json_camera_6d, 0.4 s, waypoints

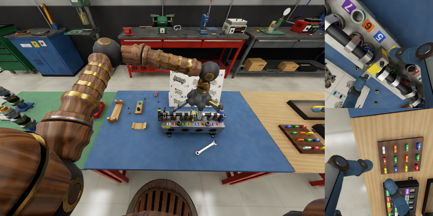R 862 107 482, 0 66 75, 79 -46 41, 39, tips 0 -29 179, 145 0 158, 0 29 178, -140 0 163. L 196 33 668, 1 65 76, -2 76 -65, 74, tips 0 41 179, 146 0 158, 1 -52 181, -144 0 160. Base. Head 10 48. Camera 692, 0 -66 -75
{"right": {"position": [0.862, 0.107, 0.482], "rotation": [-0.615, -0.588, 0.526, 0.789, -0.461, 0.407], "gripper": 0.039, "thumb": [0.000, -0.029, 0.179], "index": [0.145, 0.000, 0.158], "middle": [0.000, 0.029, 0.178], "ring": [-0.140, 0.000, 0.163]}, "left": {"position": [0.196, 0.033, 0.668], "rotation": [1.000, 0.007, -0.016, -0.016, 0.756, -0.654], "gripper": 0.074, "thumb": [0.000, 0.041, 0.179], "index": [0.146, 0.000, 0.158], "middle": [0.001, -0.052, 0.181], "ring": [-0.144, 0.000, 0.160]}, "base": [0.000, 0.000, 0.000], "head": [0.176, 0.841]}

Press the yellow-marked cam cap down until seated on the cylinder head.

{"right": {"position": [0.862, 0.108, 0.481], "rotation": [-0.614, -0.587, 0.527, 0.789, -0.461, 0.406], "gripper": 0.039, "thumb": [0.000, -0.029, 0.179], "index": [0.145, 0.000, 0.158], "middle": [0.000, 0.029, 0.178], "ring": [-0.146, 0.000, 0.157]}, "left": {"position": [0.197, 0.015, 0.686], "rotation": [1.000, 0.008, -0.015, -0.016, 0.750, -0.661], "gripper": 0.065, "thumb": [0.000, 0.043, 0.178], "index": [0.146, 0.000, 0.158], "middle": [0.000, -0.042, 0.179], "ring": [-0.146, 0.000, 0.157]}, "base": [0.000, 0.000, -0.001], "head": [0.176, 0.841]}
